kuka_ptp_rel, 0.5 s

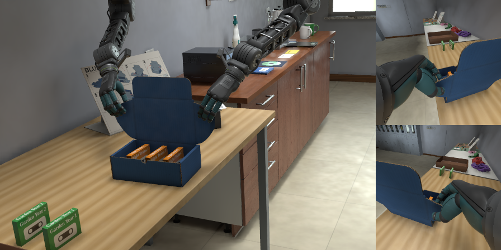R joints -40 11 -7 115 26 -31 13, 295 -142 189, 5 50 -86, 99 -11 -1, 24, tips 15 27 124, 21 66 125, 4 67 125, -12 66 122. L joints -26 32 -20 109 38 -29 19, 332 147 190, -5 -50 -86, -99 11 0, 25, tips 15 -28 125, 21 -68 125, 4 -68 125, -13 -67 122. Torso joints 669. Base. Camera 1767 547 644, -90 -29 -31, -28 96 -7

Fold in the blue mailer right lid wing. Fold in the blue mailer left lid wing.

R: PTP_REL {A1 0.24, A2 0.25, A3 -0.54, A4 -0.47, A5 -0.60, A6 0.50, A7 0.77}
R: GRIP(8.4)
R: SET_thumb({thumb_x 0.2, thumb_y 5.8, thumb_z 0.0})
R: SET_index({index_x 0.0, index_y -6.5, index_z 0.1})
R: SET_middle({middle_x 0.0, middle_y -6.4, middle_z 0.0})
R: SET_ring({ring_x 0.0, ring_y -8.6, ring_z 0.1})
L: PTP_REL {A1 0.13, A2 -0.39, A3 -0.22, A4 -0.36, A5 -0.29, A6 0.12, A7 -0.09}
L: GRIP(10.0)
L: SET_thumb({thumb_x 0.2, thumb_y -6.3, thumb_z 0.0})
L: SET_index({index_x 0.0, index_y 5.7, index_z 0.0})
L: SET_middle({middle_x -0.1, middle_y 5.7, middle_z 0.0})
L: SET_ring({ring_x 0.0, ring_y 7.1, ring_z 0.0})
